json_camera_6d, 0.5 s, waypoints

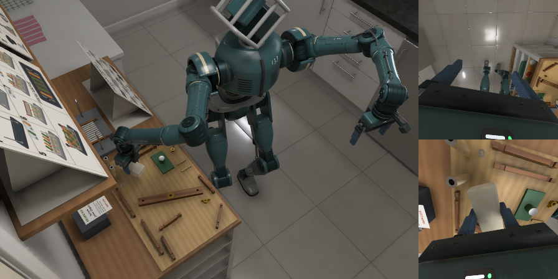R -322 111 1521, -1 59 81, 48 -71 52, 49. L 547 -12 1262, -1 59 81, -93 30 -22, 110. Base. Camera 1403, 1 -59 -81
{"right": {"position": [-0.322, 0.111, 1.521], "rotation": [-0.878, -0.393, 0.275, 0.479, -0.709, 0.517], "gripper": 0.049}, "left": {"position": [0.547, -0.012, 1.262], "rotation": [0.369, 0.754, -0.543, -0.929, 0.296, -0.222], "gripper": 0.110}, "base": [0.000, 0.000, 0.000]}

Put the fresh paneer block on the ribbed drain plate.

{"right": {"position": [-0.377, 0.011, 1.481], "rotation": [-0.814, -0.474, 0.335, 0.580, -0.657, 0.482], "gripper": 0.047}, "left": {"position": [0.547, -0.012, 1.263], "rotation": [0.369, 0.754, -0.543, -0.929, 0.295, -0.222], "gripper": 0.110}, "base": [0.000, 0.000, 0.000]}
